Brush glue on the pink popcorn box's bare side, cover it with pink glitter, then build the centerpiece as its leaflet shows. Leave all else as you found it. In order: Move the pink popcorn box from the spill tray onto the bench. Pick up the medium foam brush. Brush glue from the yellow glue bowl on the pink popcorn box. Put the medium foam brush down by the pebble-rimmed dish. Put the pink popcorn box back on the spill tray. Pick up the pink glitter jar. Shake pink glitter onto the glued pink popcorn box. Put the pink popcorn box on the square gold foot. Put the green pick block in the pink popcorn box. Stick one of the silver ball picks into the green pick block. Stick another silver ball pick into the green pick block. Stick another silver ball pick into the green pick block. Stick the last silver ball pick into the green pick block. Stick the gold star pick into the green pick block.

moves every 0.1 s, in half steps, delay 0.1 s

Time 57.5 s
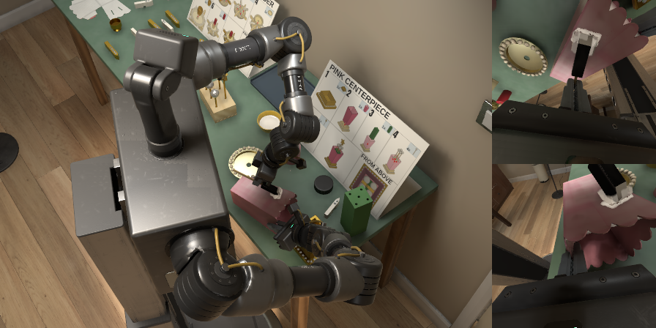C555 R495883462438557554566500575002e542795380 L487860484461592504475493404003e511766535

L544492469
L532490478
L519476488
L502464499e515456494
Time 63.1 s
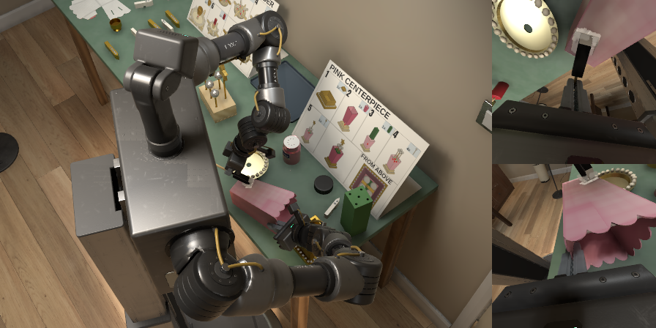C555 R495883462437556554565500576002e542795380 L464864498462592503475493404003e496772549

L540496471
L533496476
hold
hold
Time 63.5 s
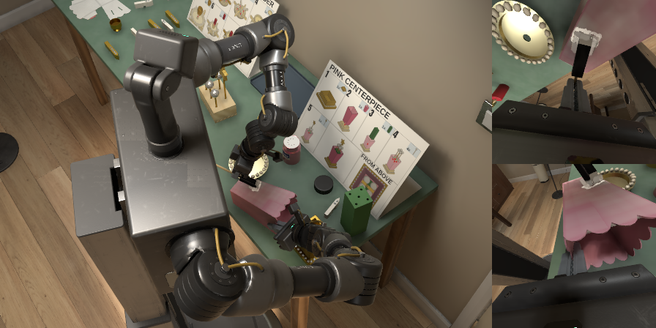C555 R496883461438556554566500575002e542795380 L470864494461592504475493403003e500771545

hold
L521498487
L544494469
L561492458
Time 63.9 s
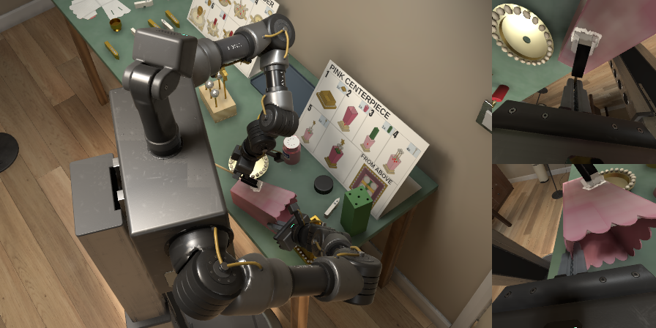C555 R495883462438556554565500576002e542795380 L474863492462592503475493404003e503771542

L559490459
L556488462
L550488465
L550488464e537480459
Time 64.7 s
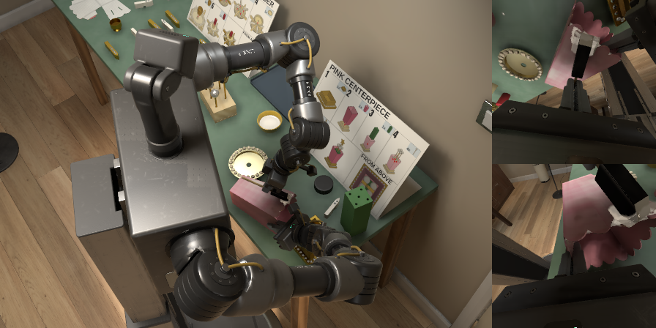C555 R495883462437556554565500576002e542795380 L494859478461592504474493404003e516765528

L500464500e512462497
L465474514e501468513
L431494528e483494528
L415506536e470516538
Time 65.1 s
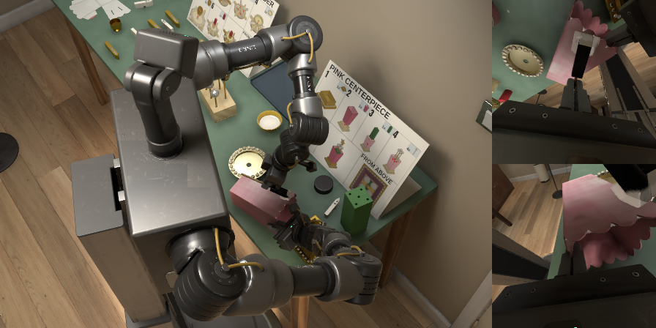C555 R495883462437556554565500576002e542795380 L489854480462592504474493404003e517760530

L411510540e462528544
L411514540e453540545
L412518538e449544544
L414520537
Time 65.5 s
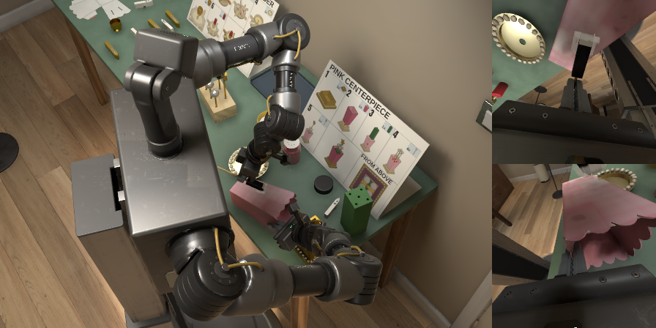C555 R495883462437556554565500576002e542795380 L471857488462592503475493404003e508767539

L412522538
L414526537
L419528535
L452530520
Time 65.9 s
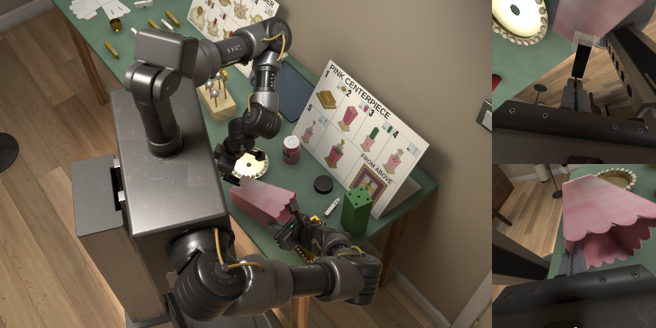C555 R495883462437556554565500576002e542795380 L453862495462592503474493404003e495776547

L488532503
L511522491
L519508484
L533496474
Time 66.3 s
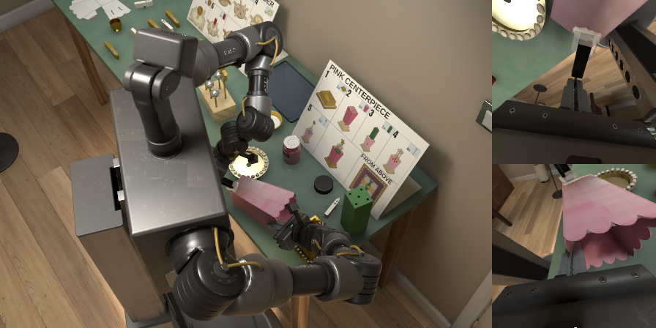C555 R495883462437556554565500576002e542795380 L453867495462592503475493404003e494779546

L543490463
L550488458
L550488458e552484453
L552488457
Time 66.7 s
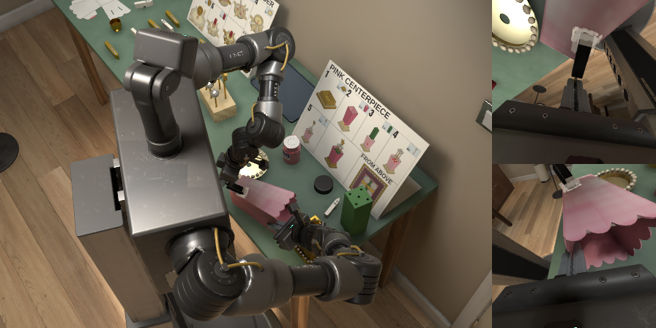C555 R495883462437556554565500576002e542795380 L462865487462592503475493404003e504777538

L550488458
L550488458e544478454
L550488458e545474452
L550488458
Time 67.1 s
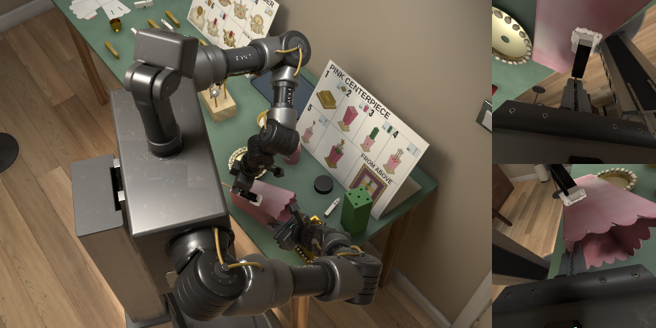C555 R495883462437556554565500576002e542795380 L471863479462592504474493404003e511774531

L549488456
L550488458
L550488458
L540490466
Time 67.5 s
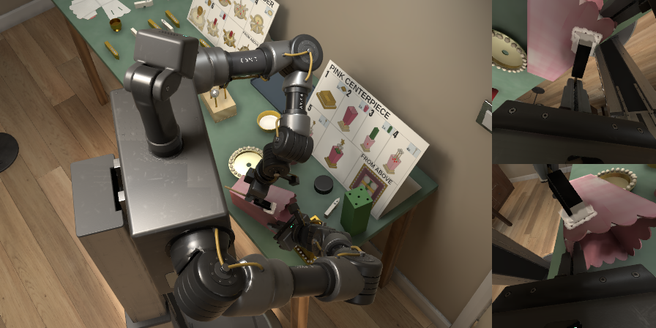C555 R495883462437556554565500576002e542795380 L483860470461592503475493404003e519769520

L529488475
L516476487
L507462497
L502454510
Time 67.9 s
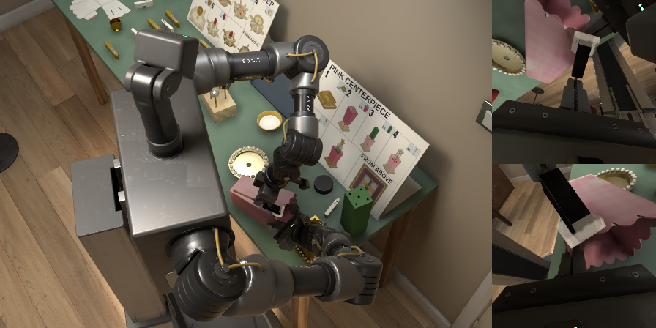C555 R495883462437556554565500576002e542795380 L487855466462592503474493404003e522765518

L501452519
L504446526
L504444531
L504450526e496446527
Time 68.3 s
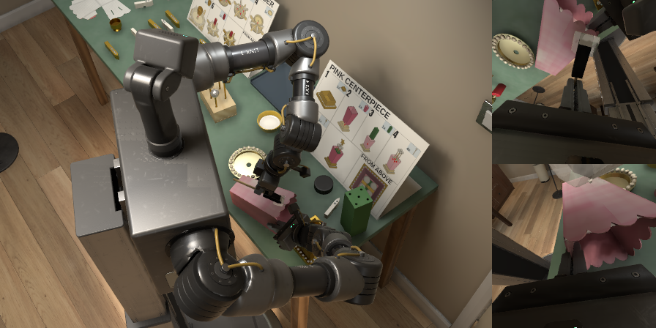C555 R495883462437556554565500576002e542795380 L488846470462592503474493404003e521759522

L502462521e501446513
L500478511
hold
L500498500
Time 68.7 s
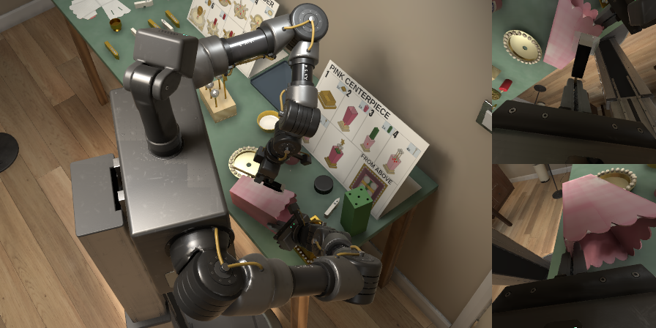C555 R495883462437556554565500576002e542795380 L488839474462592503474493404003e521749526

hold
hold
L476510514503500507500
L447520530503498514500
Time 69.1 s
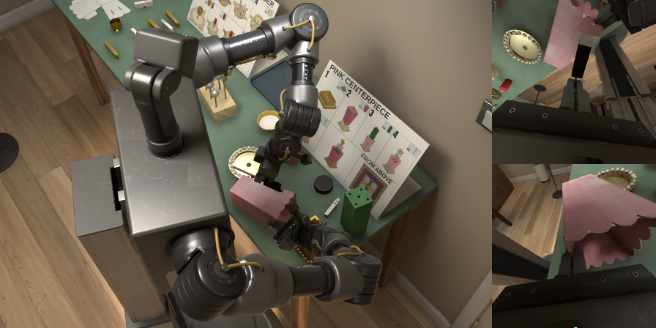C555 R495883462437556554565500576002e542795380 L487840475460592504475493404003e521749526

L426528541504496520500
L416532549503496524500
L411536551504496526500
L411536551505496524500
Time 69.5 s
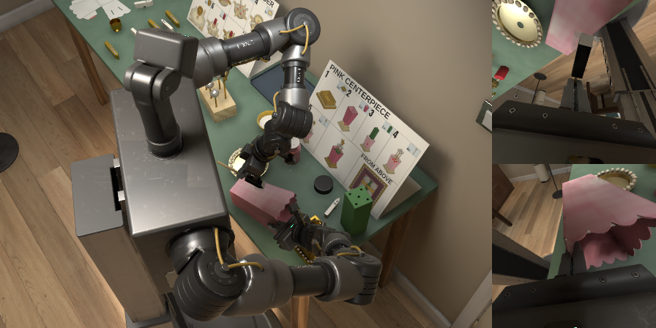C555 R495883462437556554565500576002e542795380 L470846484446584505478492403003e514759534

L413534551505496524500
L416534547505496524500
L437542536503496518500
L461550522503498512500e480540504
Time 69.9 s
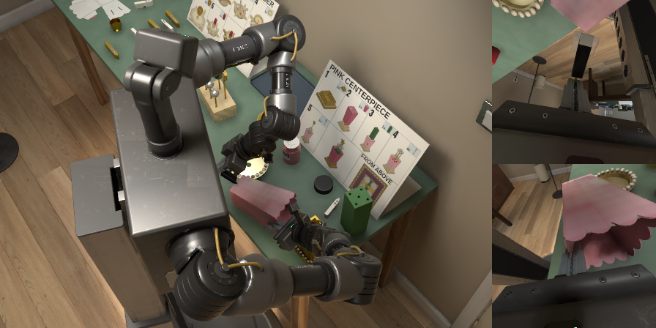C555 R495883462437556554565500576002e542795380 L454854494433574506483492402003e505770540

L488548507
L507538495
L514522488
L517508484
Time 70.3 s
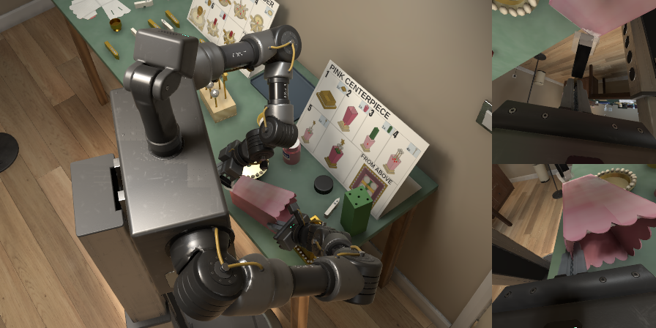C555 R496883462438557554565500576002e542795380 L453862494431572507483492402003e505775537

L524502479
L529500475
L528500478
hold
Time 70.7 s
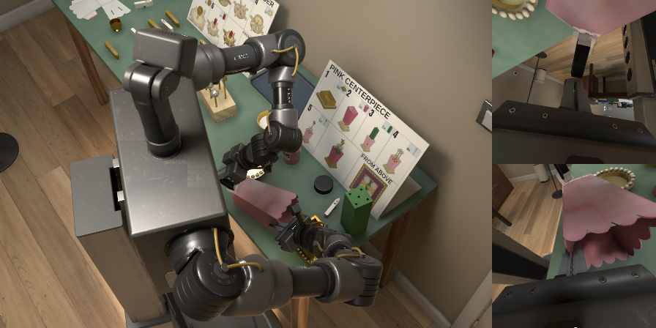C555 R497883461438556554566500576002e542795379 L456860491429570508483494402004e508775534

hold
hold
L505504496492504490500
L498498501493510488500
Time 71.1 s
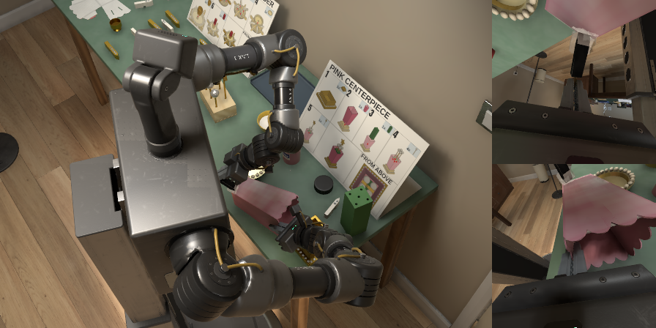C555 R497883461438556554566500576002e542795379 L456860491430571508483494402004e508775534

L495500509494516485500
L495504515495520483500
L494508517497522482500
L498508516497522482500
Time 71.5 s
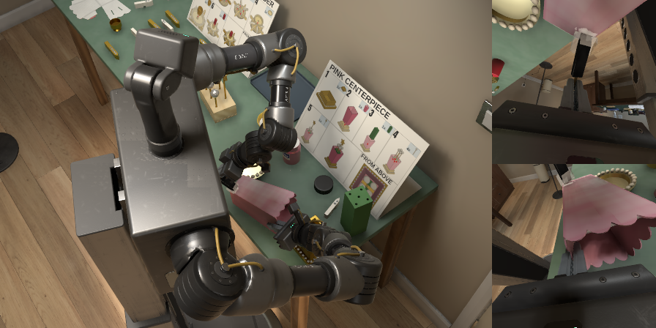C555 R495883462437556554565500576002e542795380 L455861494441580513469493405004e508775534

L500508515498520484500
L500508515498518486500
L497504510499512492500
hold
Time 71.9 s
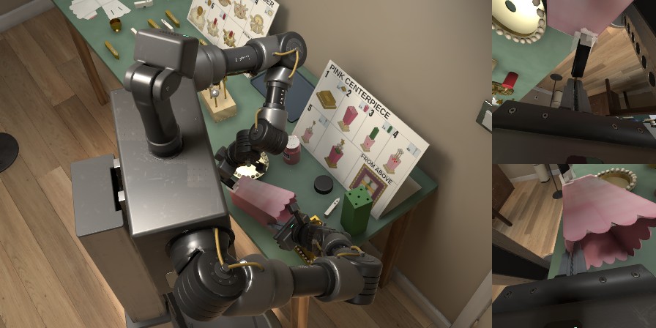C555 R495883462437556554565500576002e542795380 L455863496451585519457495410004e508776533

hold
hold
L498504501495496498500
L492512501486486497500
